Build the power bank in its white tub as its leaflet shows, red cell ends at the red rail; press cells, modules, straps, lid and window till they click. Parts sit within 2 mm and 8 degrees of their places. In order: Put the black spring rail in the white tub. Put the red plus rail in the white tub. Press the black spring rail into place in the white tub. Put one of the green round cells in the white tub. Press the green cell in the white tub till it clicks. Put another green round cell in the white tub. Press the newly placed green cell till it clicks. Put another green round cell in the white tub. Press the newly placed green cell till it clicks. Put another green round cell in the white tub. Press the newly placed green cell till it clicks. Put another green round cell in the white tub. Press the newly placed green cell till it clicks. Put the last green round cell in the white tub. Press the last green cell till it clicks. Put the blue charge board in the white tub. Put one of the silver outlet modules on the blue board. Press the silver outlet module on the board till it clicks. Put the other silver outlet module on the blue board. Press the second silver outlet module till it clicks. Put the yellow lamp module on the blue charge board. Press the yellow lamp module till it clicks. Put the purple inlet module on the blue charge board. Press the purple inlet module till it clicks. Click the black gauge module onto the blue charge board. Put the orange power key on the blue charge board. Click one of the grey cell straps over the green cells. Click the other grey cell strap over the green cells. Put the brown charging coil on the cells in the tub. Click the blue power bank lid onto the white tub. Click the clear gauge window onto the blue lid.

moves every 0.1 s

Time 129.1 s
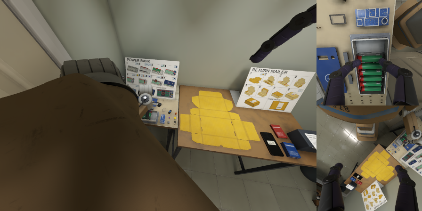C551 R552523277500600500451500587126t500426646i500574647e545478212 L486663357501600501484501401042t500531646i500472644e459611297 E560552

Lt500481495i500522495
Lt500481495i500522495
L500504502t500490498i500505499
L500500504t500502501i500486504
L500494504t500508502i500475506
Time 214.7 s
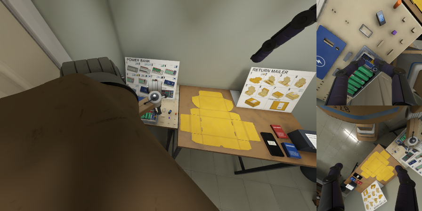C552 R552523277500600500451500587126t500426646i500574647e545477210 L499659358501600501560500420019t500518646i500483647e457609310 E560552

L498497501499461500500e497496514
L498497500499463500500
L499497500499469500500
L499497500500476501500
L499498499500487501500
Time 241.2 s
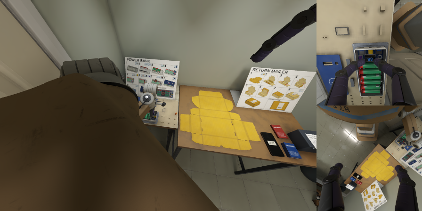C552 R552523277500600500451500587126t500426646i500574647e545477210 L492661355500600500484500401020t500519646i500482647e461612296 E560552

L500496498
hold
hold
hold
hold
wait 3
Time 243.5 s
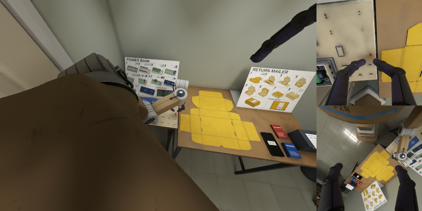C552 R551523277500600500451500587126t500426646i500574647e544477210 L535659360500600500598500482017t500517646i500484647e486605318 E560552

hold
hold
L500499499500500500500
hold
hold
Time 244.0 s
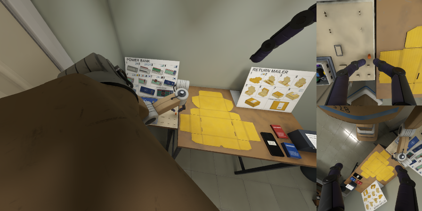C552 R551523277500600500451500587126t500426646i500574647e544477210 L535659360500600500599500484017t500517646i500484647e487605318 E560552

hold
hold
hold
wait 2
L499506498
L499513498
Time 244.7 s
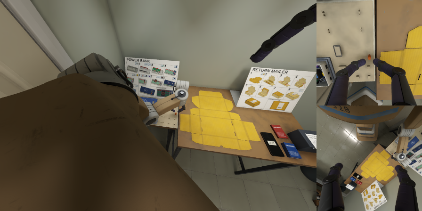C552 R551523277500600500451500587126t500426646i500574647e544477210 L535662360500600500599499484017t500517646i500484647e488605317 E560552

L500514498
L500511499
L499506499
hold
hold
Lt500496500i500505500
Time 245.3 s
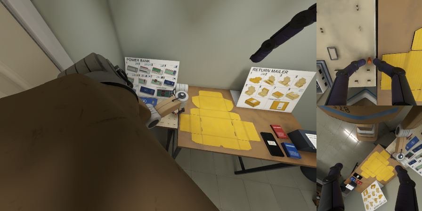C552 R551523277500600500451500587126t500426646i500574647e544477210 L535666360500600500599500483017t500517646i500484647e490606314 E560552

hold
Lt500495500i500505500
Lt500496500i500505500
Lt500498500i500503500
Lt500498499i500505498
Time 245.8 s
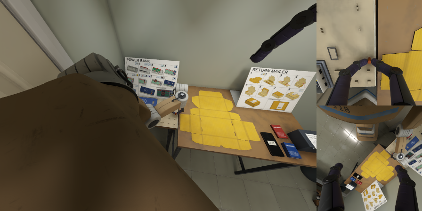C552 R551523277500600500451500587126t500426646i500574647e544477210 L535666360500600500599500483007t500512646i500489647e490606314 E560552

Li500505497
Lt500496498i500507497
L500498498i500506498
Lt500495499
hold
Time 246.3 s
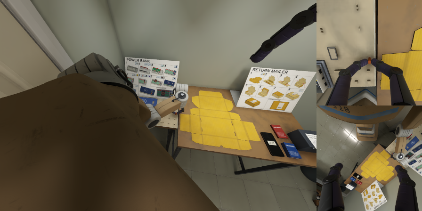C552 R551523277500600500451500587126t500426646i500574647e544477210 L535666360500600500599500483006t500512646i500490647e490606314 E560552

hold
L500494499
L500489499
L499482499
L495476498501500500500
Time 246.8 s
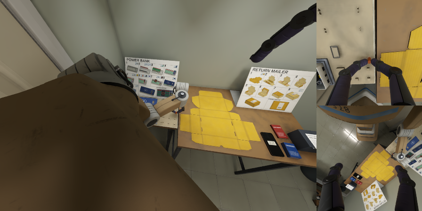C552 R551523277500600500451500587126t500426646i500574647e544477210 L535663360501600500599500483006t500512646i500489647e488605316 E560552

L477478491503500499500
L457484484506499499500
L443492478509500499500
L438500475511500499500e425499490
L440503476510500499500
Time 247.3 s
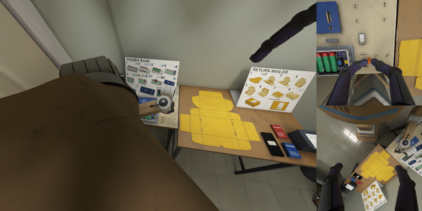C552 R551523277500600500451500587126t500426646i500574647e544477210 L513656352503599514599499484006t500512646i500489647e456607316 E560552

L442504478510500499500
L452505482508500499500
L464505486506500499500
L481508492504499500500
L492511497
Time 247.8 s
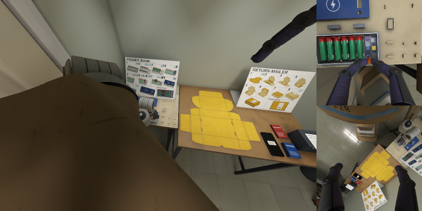C552 R552523277500600500451500587126t500426646i500574647e545477211 L491659345506596527599498484006t500512646i500489647e436604299 E560552

L498508500
hold
hold
hold
hold
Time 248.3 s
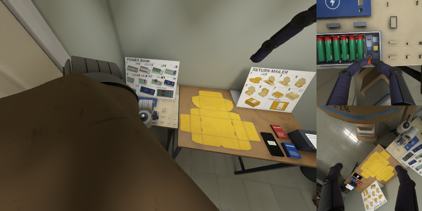C552 R552523277500600500451500587126t500426646i500574647e545477211 L490662345505596527599499484006t500512646i500489647e439606293 E560552

hold
hold
hold
L500498498
hold
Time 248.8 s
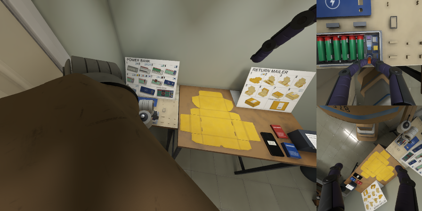C552 R552523277500600500451500587126t500426646i500574647e545477211 L490662345505596527599499484006t500512646i500489647e439606293 E560552

hold
hold
L501499501498500501500
L501500502497500501500
L501500502498500500500
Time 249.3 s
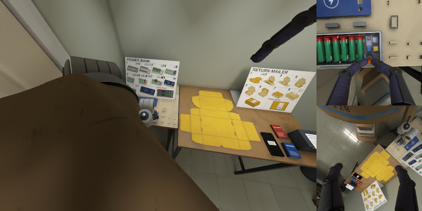C552 R552523277500600500451500587126t500426646i500574647e545477210 L491662346504597525599500484006t500512646i500489647e440606295 E560552

L501501499
L500502498
L499501499499500500500
L500500501494500501500
L501499502490500502500
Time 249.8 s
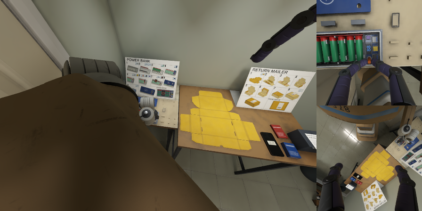C552 R552523277500600500451500587126t500426646i500574647e545477211 L491664346504598518599499484006t500512646i500489647e444608293 E560552

L500499503488500502500
L500498502489500502500
L500498500494500501500
L500498499498500500500
hold
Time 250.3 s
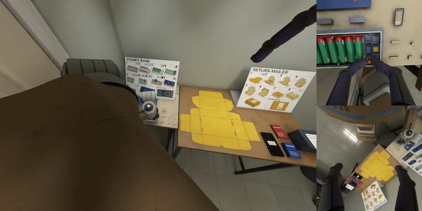C552 R552523277500600500451500587126t500426646i500574647e545477210 L491664347502600506599499484006t500512646i500489647e448609300 E560552

hold
hold
Lt500497499i500504499
Lt500499500i500502500
Lt500501500i500499500
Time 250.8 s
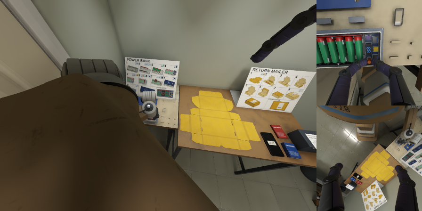C552 R552523277500600500451500587126t500426646i500574647e545477210 L491664347502600506599499484007t500512647i500488648e448609300 E560552

Lt500503500i500497500
Lt500504499i500497499
Lt500503500
Lt500501500
Lt500499500
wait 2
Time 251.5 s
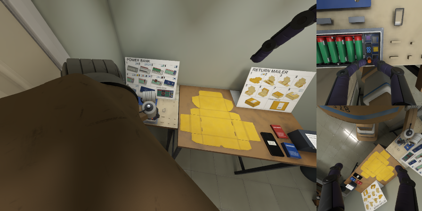C552 R552523277500600500451500587126t500426646i500574647e545477210 L491664347501600506599499484013t500515646i500485647e448609300 E560552

L499493499
L499488501t500506500i500494500
L498486512499500500500t500507500i500493500
L497488525t500506500
L497493536498500500500
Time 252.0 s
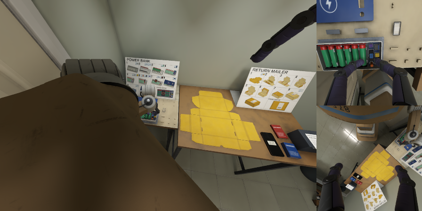C552 R552523277500600500451500587126t500426646i500574647e545477211 L490659355501600504599499484026t500522646i500479647e448608306 E560552

L496498541497501501500
L496500538i500499500
L496500531499500500500
L497500520499500500500
L498499511
